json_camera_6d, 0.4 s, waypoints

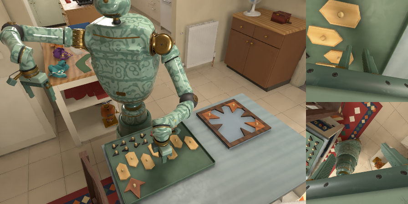R -511 -25 935, 4 78 63, -96 -13 23, 110. L 44 260 949, 5 76 65, 37 59 -72, 27. Base. Camera 1670, -5 -77 -63
{"right": {"position": [-0.511, -0.025, 0.935], "rotation": [-0.260, 0.618, -0.742, -0.965, -0.133, 0.227], "gripper": 0.110}, "left": {"position": [0.044, 0.260, 0.949], "rotation": [0.929, -0.271, 0.252, 0.367, 0.588, -0.720], "gripper": 0.027}, "base": [0.000, 0.000, 0.000]}

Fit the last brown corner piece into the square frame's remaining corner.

{"right": {"position": [-0.511, -0.024, 0.936], "rotation": [-0.260, 0.619, -0.741, -0.965, -0.131, 0.229], "gripper": 0.110}, "left": {"position": [-0.067, 0.328, 0.879], "rotation": [0.911, -0.295, 0.288, 0.410, 0.565, -0.716], "gripper": 0.027}, "base": [0.000, 0.000, 0.000]}
